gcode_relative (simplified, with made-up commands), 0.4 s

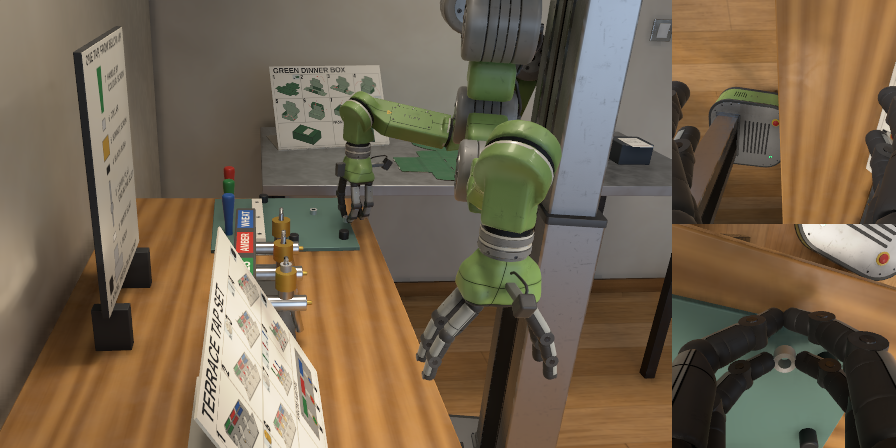R 296 -197 49, 0 0 -100, -45 89 0, 0, tips 19 -6 146, 18 7 146, -18 15 146, -18 -15 146. L 114 596 189, 0 0 -100, 99 13 0, 126, tips 18 74 147, 18 -74 147, -18 -74 147, -18 74 147. Base. Camera 278 1280 648, 4 -92 -39, -100 -6 4

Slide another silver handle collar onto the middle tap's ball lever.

T1 G91 G1 X0.5 Y-0.8 Z5.8
T1 M100 (thumb) 0.0 -1.1 -0.1
T1 M100 (index) 0.0 1.5 0.5
